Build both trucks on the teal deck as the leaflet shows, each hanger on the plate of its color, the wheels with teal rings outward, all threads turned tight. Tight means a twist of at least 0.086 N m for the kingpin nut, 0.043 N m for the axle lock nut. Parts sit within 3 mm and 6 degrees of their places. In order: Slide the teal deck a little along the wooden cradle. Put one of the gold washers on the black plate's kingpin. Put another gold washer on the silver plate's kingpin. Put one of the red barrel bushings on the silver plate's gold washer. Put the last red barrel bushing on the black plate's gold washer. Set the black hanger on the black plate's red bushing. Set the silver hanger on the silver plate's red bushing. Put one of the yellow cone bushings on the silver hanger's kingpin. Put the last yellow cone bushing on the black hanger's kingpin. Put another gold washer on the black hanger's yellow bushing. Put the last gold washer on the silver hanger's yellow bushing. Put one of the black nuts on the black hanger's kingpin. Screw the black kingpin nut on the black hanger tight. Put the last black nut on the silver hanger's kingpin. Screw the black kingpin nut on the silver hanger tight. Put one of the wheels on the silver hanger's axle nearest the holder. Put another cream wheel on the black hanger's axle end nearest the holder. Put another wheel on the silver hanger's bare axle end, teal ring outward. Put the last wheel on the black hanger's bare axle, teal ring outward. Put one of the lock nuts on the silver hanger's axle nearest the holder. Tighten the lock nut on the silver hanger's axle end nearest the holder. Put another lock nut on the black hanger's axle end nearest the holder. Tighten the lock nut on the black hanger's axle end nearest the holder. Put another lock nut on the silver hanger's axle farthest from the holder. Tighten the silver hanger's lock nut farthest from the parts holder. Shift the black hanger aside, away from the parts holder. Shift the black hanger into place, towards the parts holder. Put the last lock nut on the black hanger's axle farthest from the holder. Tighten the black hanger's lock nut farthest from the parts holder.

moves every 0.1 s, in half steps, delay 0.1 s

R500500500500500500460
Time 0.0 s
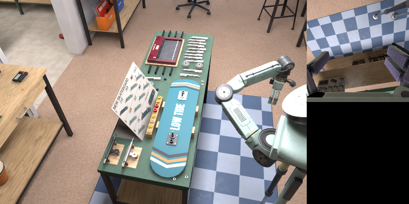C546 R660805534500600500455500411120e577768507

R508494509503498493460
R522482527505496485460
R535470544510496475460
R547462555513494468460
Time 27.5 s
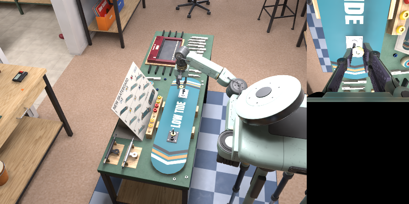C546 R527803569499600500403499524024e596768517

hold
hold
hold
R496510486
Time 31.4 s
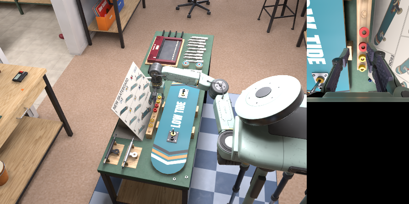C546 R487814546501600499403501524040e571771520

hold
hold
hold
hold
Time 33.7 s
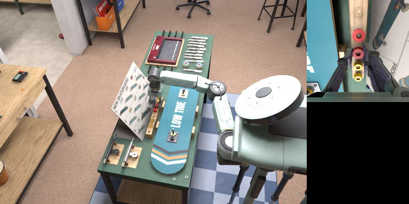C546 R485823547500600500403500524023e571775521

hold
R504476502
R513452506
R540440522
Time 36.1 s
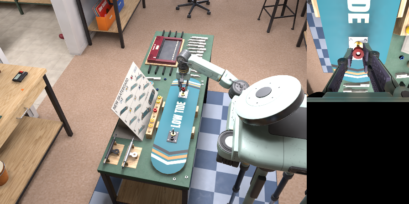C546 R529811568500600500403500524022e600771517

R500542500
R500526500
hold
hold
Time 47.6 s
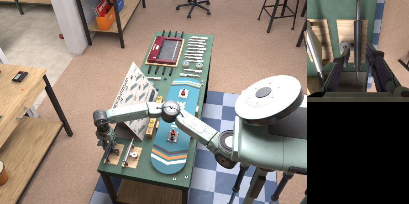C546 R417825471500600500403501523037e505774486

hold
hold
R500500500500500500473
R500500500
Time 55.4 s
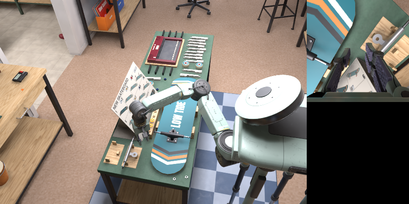C546 R465811470501600500404501470036e545762512

R448514488501536502500e454512484
R448516488501538502500e449526487
R448516488500538500500e453524485
R449516487500538500500
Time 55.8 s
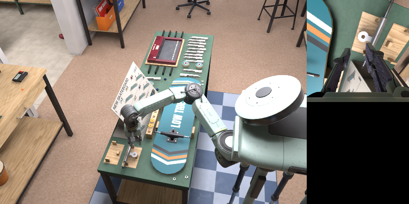C546 R454814467501600500400501498035e535764508

R449514487501536502500
R456512490501530502500
R467508493499524503500
R483504496499514503500
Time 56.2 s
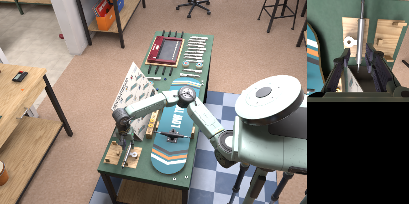C546 R444817465501600500402501522036e526765503

R492502498
hold
R500500500
R503504501
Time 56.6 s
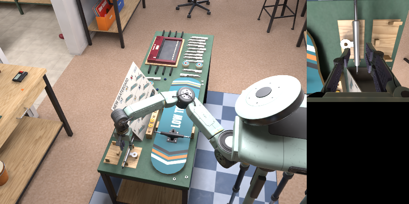C546 R442817464500600500403500526036e524765502

R503520498500498500500
R505540497500496500500
R505550497
R502546499
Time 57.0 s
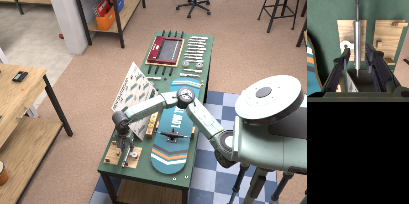C546 R443823464500600500403500524036e525767503

R500526500
hold
hold
R500500500500500500474
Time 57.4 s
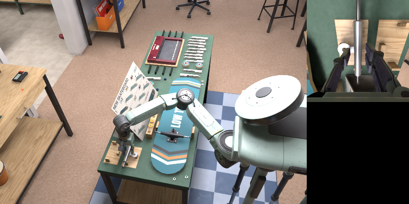C546 R443827464500600500403500524036e525770504

R500500500
hold
hold
hold
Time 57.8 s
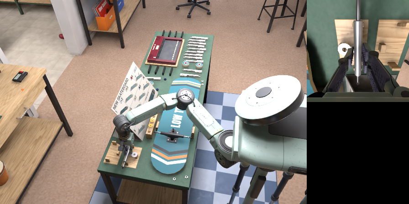C546 R443827464500600500403500524018e525770504

hold
hold
hold
R502474499
R508448495
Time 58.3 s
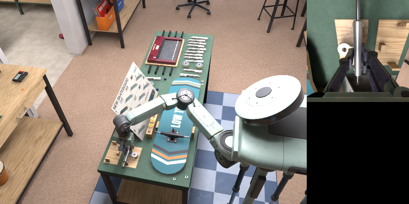C546 R443827464500600500403500524017e525770504

R526422486500502500500
R549414481502506499500
R568420499502514499500e547468515
R581432527499524498500e566488534
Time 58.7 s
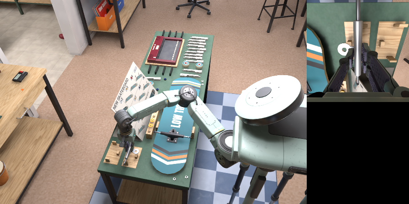C546 R448814462500600500403500526017e528763503

R586450557499530498500e582494540
R584462570499534498500
R583466575499534498500
R584466577499536498500
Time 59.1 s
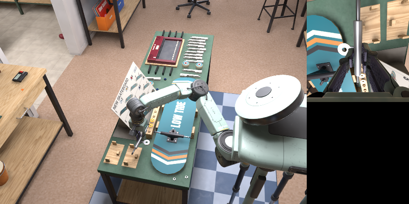C546 R465803471499600500410499544017e545760511

R582468578499534498500
R582468578501534497500
R582468578502536499500
R582468578502536499500e587506507
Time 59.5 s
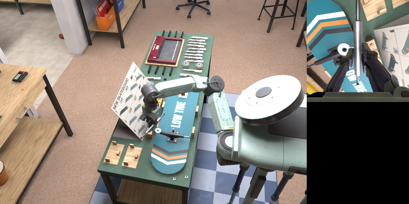C546 R483796487500600500424500565017e566758515

R582468578499534498500e579522509
R581470579499534498500e574522505
R580474585502536499500
R576482589502536499500
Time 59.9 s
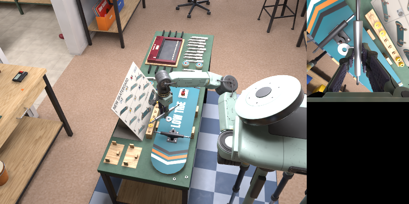C546 R499789502500600500442500581017e583761516

R566496598499538498500e568494483
R557506601499536498500e554494485
R549514604502534499500
R546520606502534499500
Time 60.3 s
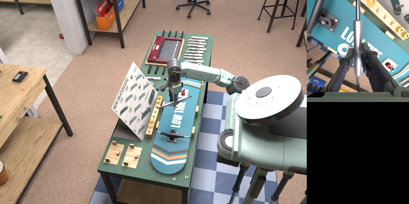C546 R513788522500600499465501594017e597760513

R542524608502534499500
R542522608502536499500
R541522606503536501500
R541524606503534501500
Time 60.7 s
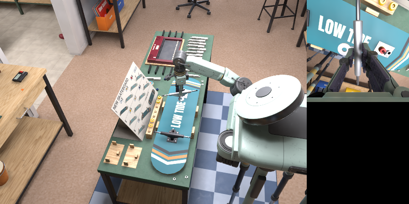C546 R523792544501600499489501599017e601763513

R541524606502534499500
R540522605500534500500
R534518592503528501500
R526516571503522501500
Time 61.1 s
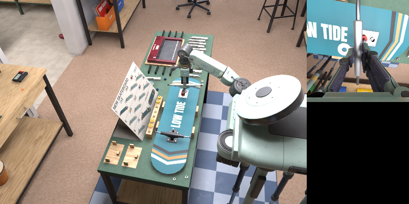C546 R531797566500600499514501599017e599766515

R513508539
R502502515502504499500
hold
hold
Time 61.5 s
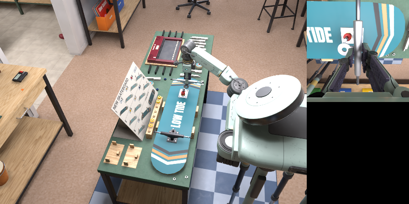C546 R535799575500600500524500597017e597767516

R500500500
hold
R492504503
R479514504499500503500
R473522505
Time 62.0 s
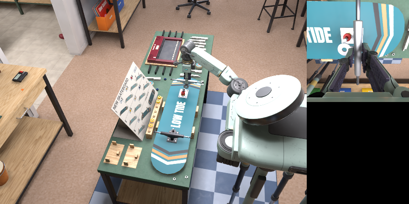C546 R535799575500600500524500597017e596767516

R482524505
R491522501
R497528499
R500532500
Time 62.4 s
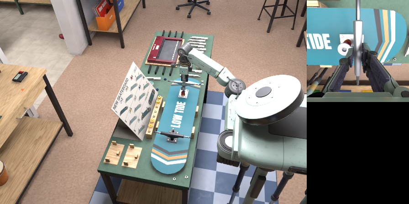C546 R531804576499600500524500597017e594770518

R500536500
R500528500
hold
hold
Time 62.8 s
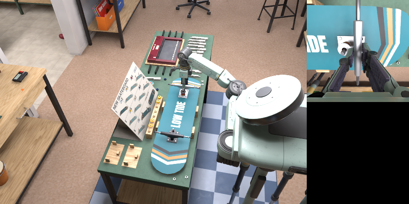C546 R531811576499600500524500597017e596773518

hold
R500500500500500500510
hold
hold
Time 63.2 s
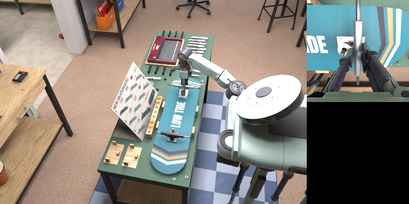C546 R531812576499600500524500597018e596773518

hold
hold
hold
R500482500
R500466500
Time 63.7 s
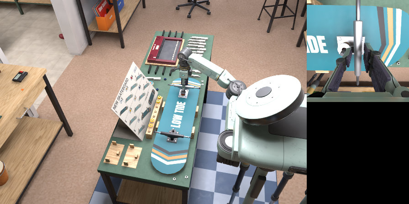C546 R531812576499600500524500597027e596773518

R500456500
R500458500500494500512
R500474500500462500500
R500490500500426500500
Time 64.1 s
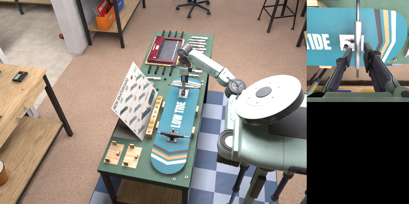C546 R531804576499600500522500597028e594769517

R500500500500406500500
R500502500502406499500
R500502500502404499500e500500500
R497500499500410500500e500488496
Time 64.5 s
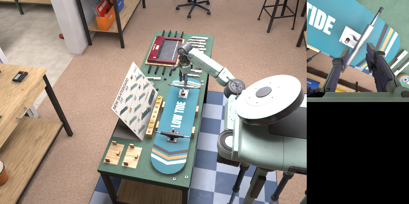C546 R531803576499600500464500593039e594770518

R478500495500434500500
R455504488500460500500
R428512479500470500500
R414520476500468500500
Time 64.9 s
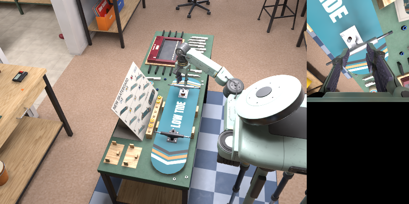C546 R526803575499600500425500566040e591769518

R407526476500466500500
R404530476500466500500
R404532476500466500500
R408530475501466502500
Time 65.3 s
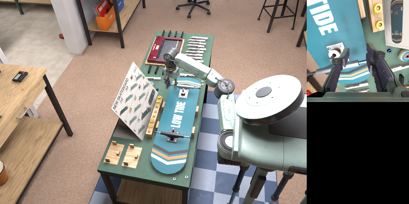C546 R507808570500600499411500546040e579771520

R423526480501470502500
R443520484501478502500
R467512493500488500500
hold
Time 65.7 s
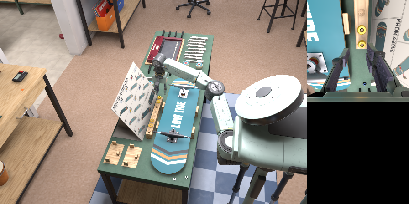C546 R491813566500600500404500527040e567774521

hold
hold
hold
R498518501501500502500
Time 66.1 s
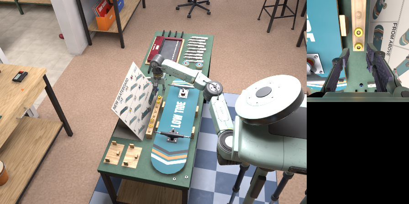C546 R490814566500600500403500525040e565774521

R498536501
R498546501
R498542501
R500526500
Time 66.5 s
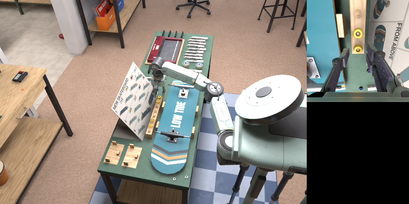C546 R489820566499600500403499525040e567777522

hold
hold
R501498502500500500473
hold
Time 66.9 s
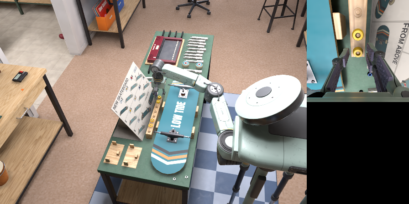C546 R489823566499600500403499525040e567779522

R500500500
hold
hold
hold
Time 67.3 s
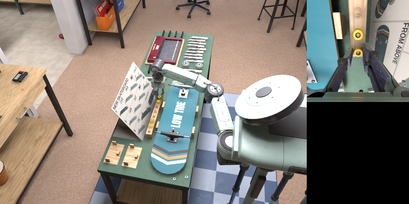C546 R490823566499600500403499525023e567779522

hold
hold
R506476501
R515454502
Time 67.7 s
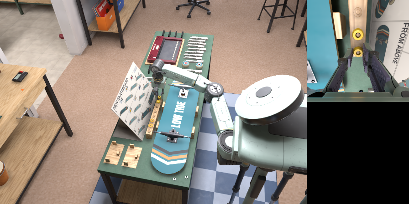C546 R490823566499600500403499525022e567779522

R548444508
R580450511
R600454515
R603456513
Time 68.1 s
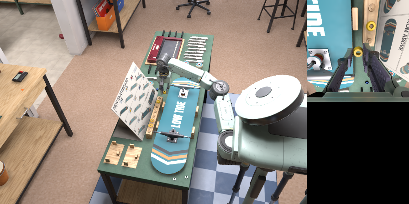C546 R501812568499600501403499525022e574774521

R603462513
R601468514
R588478513
R571488512
